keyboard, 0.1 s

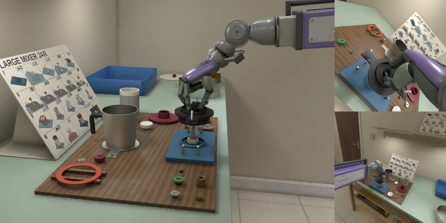R 83 268 921, 0 100 0, -100 0 -7, 19, tips 15 30 121, 24 65 123, 5 63 122, -8 29 64, -17 31 56. Base. Camera 406, 1 30 95, 100 -2 0

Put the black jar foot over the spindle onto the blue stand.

> d1 f9 x14
